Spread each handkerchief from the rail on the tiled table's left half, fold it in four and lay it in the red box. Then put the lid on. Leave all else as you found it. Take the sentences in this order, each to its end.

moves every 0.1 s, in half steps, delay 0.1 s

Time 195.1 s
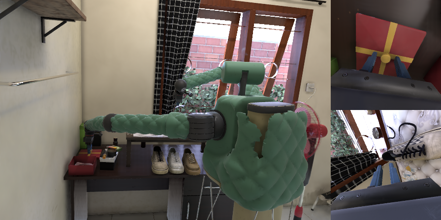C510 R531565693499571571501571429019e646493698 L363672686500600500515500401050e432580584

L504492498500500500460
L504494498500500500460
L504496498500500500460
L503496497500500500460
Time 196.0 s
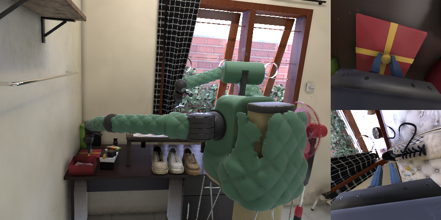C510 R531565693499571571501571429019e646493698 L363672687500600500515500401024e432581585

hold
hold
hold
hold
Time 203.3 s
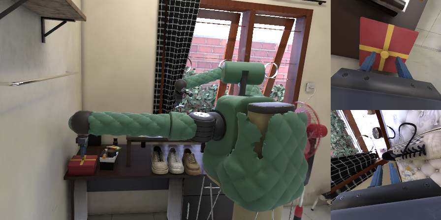C510 R531565693499571571501571429019e647494698 L374649623500600500516500401056e417561507

L548412466
L555410461
L559414459
L554422462
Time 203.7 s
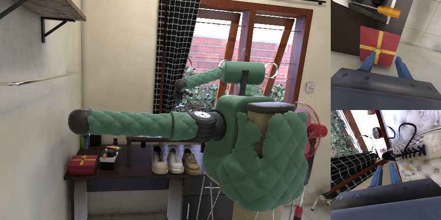C510 R531565693499571571501571429019e646493698 L383632616500600500516500401056e419558495

L544434470
L532454480
L522470488
L512484492
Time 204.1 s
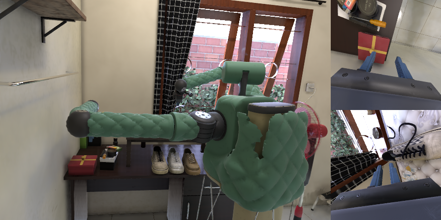C510 R531565693499571571501571429019e646494699 L391618610500600500516500401056e421558486

hold
hold
hold
hold
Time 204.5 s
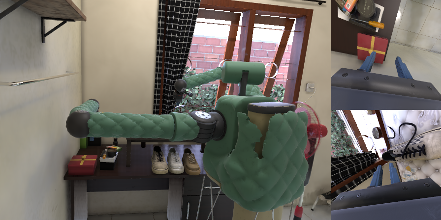C510 R531565693499571571501571429019e646494699 L393617609500600500516500401056e421558485

hold
hold
hold
hold
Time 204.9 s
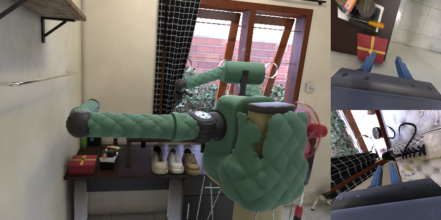C510 R531565693499571571501571429019e646494699 L393617609500600500516500401056e421558485

hold
hold
hold
hold
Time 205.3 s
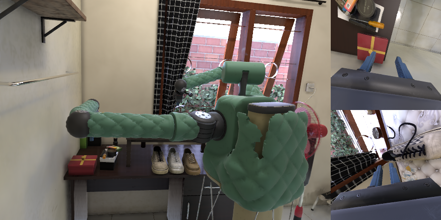C510 R531565693499571571501571429019e646494699 L393617609500600500516500401056e421558485

done
